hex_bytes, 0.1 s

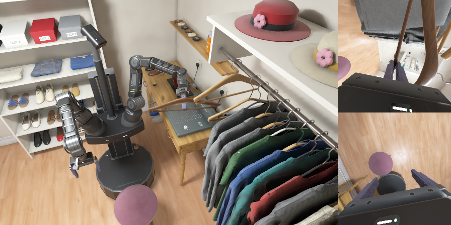R -468 1074 656, 0 100 0, -94 0 -34, 110. L 88 883 984, 3 35 -94, -8 -93 -35, 10. Camera 2142, -1 68 73, 100 1 0

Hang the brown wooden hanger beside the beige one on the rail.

8008008008008008000008B98FE7CC78288E7B5FF3
